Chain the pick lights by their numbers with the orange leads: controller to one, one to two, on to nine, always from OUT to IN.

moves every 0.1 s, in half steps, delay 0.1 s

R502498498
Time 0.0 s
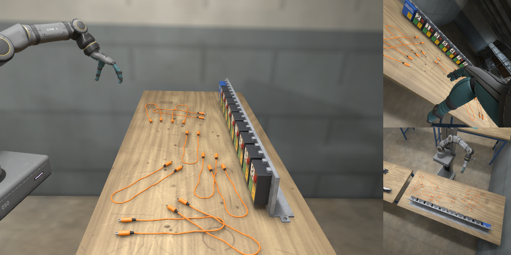C523 R418580555500600500599500485080t513490603i518589604m503590605e351543489

Rm500499500
Ri498500500m500484499
Ri496500500m500463488
Ri496500500m501453468
Ri497500500m502464463
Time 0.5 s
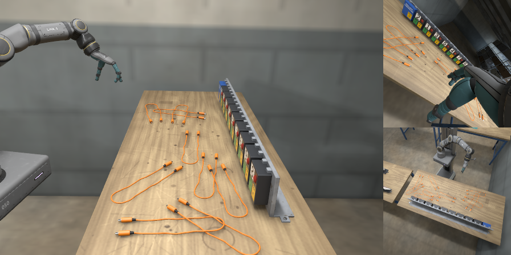C523 R418580555500600500599500485069t513490603i515589604m504553593e351543489

Rm501484473
hold
Rm500498494
Rm500499495
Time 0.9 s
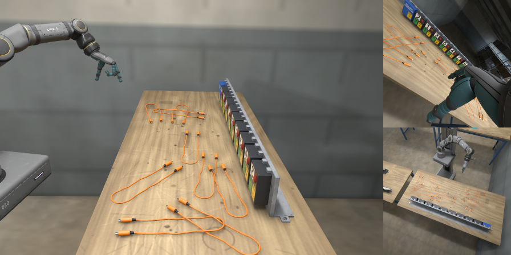C523 R418580555500600500599500485061t513489603i513589604m505537566e351543489

B501502500
B502507501
B504514502
B505521503
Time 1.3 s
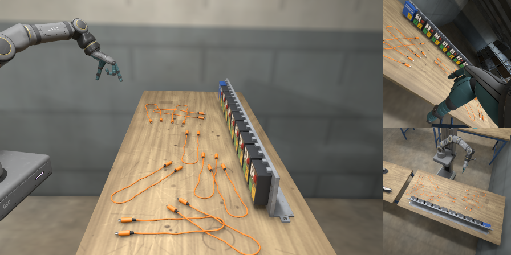C523 R419580557500600500599500485060t513489603i513589604m505536562e353543492

B507528504
B509535505
B511541506
B513546507
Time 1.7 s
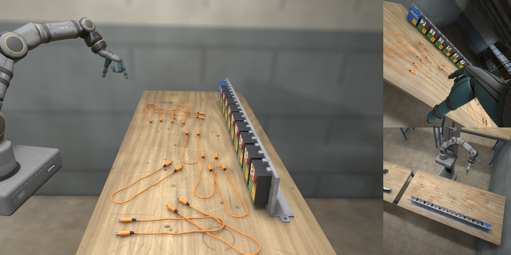C523 R423580572500600500599500487060t513489603i513589604m505536562e358543506

B514551508
R502500498 B515556508
B516560508
B517564509
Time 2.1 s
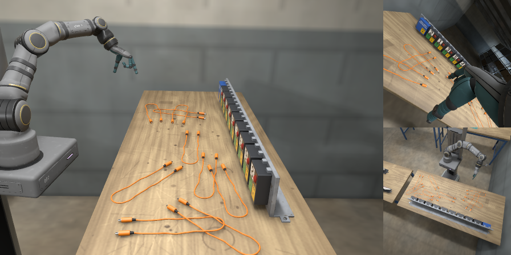C523 R430580597500600500599500489060t513489603i513589604m505536562e366543529

B517567510
B518569510
B519570510
B519571510
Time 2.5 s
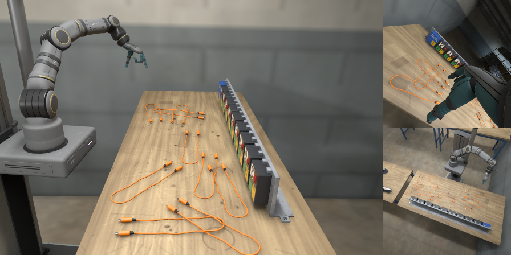C523 R437580628500600500600500492060t513489603i513589604m505536562e375543558

B519571510
B518570510
B518568510
B518566510
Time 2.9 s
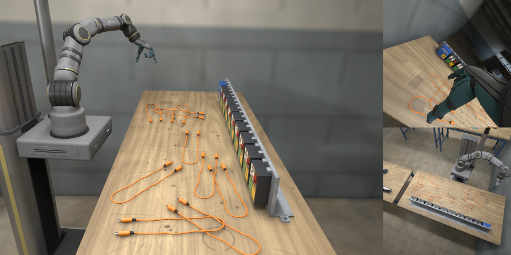C523 R444580660500600500600500495060t513489603i513589604m505536562e384543587

B517564509
B516560509
B515556508
B513551508
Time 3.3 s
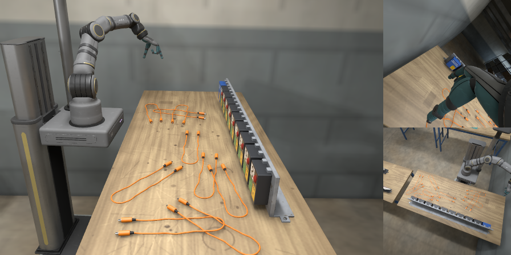C523 R449580688500600500600500498060t513489603i513589604m505536562e391543614

B512546507
B511540506
B509534504
B507527504
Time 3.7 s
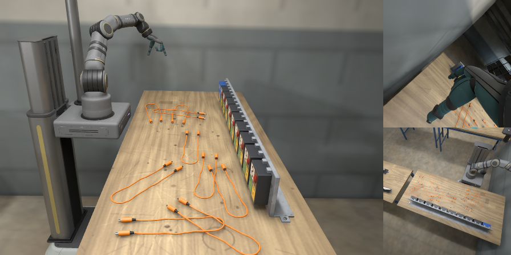C523 R452580707500600500600500500060t513489603i513589604m505536562e395543631

B506521503
B504514502
B502507501
hold
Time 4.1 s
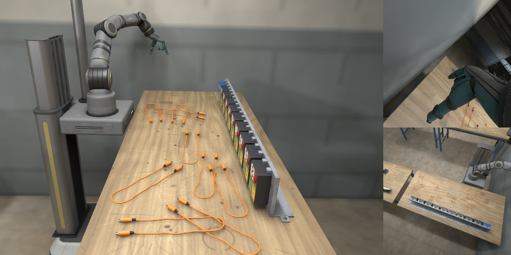C523 R453580714500600500600500500060t513489603i513589604m505536562e396543638

hold
hold
hold
R513510478504512498500t500504501i500497501
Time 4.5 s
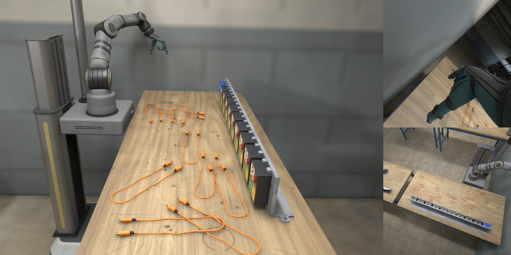C523 R452580714500600500600500500060t513489603i513589604m505536562e396543638

R526522453508524494500t500508501i500492500
R539534427510538490500t500511497i500489497
R549542412512546486500t500512491i500487490
R557550400513554486500t500512487i500488487
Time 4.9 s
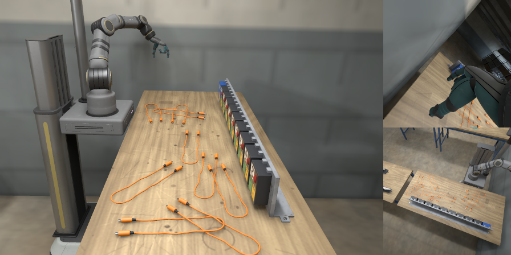C523 R458585703506600505598495481042t513502602i513576601m505536562e393539633

R560556392517560483500t500510489i500490490
R562558386517562483500t500505497i500499499
R562558386517562481500t500507499i500496500m501500499
R564556386515562483500t500500499i500498499m501500500
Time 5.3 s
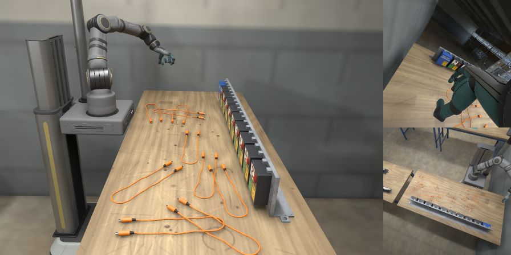C523 R470596684519598511583490446028t513511593i513568594m505536562e391536630

R562558388515562483500t500502498i500499498
R564558388515562483500i500499498m500500501e499522528
R562558388517562481500t500503499i500498500
R562558388517562481500t500507498i501491497m500500499
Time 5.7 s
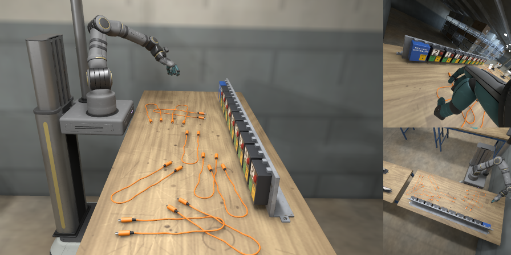C523 R481606664533594511556490418024t513514591i513565591m506536562e391539634

R562558388517562483500t500501500i500499500m500501500
R562558390517562483500t501505499i501495499m500500499
R562558390515562483500t500498500i499503501m500500501
R562556392515560483500t500498500
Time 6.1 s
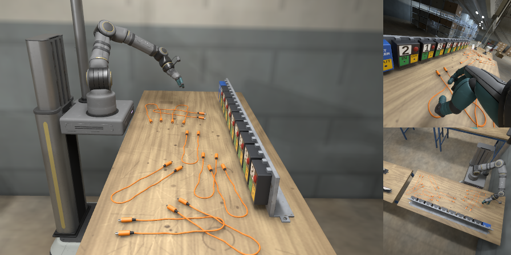C523 R493617645546588505519496402018t514518590i514560591m506536562e397545641

R560556396513558484500
R555556404512550486500
R549556414508544488500
R540548433504532490500
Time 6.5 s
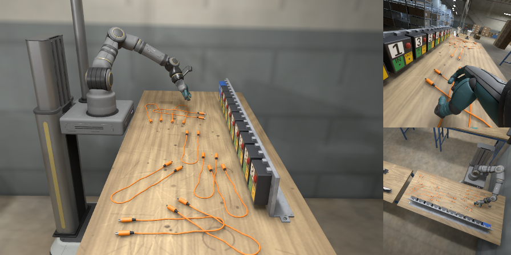C523 R503627627554584495487502401022t513515590i513563591m506536563e409554646

R528538449502522492500
R517522469500512496500
hold
hold
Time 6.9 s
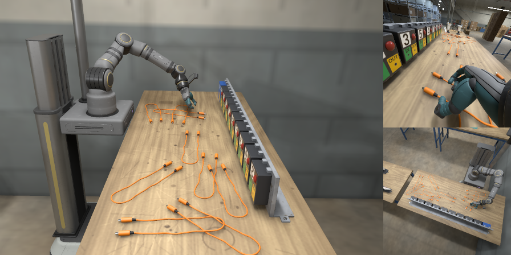C523 R507632620556582489476503403022t513515590i513563591m506536563e415559648

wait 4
R500498498
hold
hold
R506502498t501505500i501495500
R510508498500502500500t501510500
R512516498t501509500
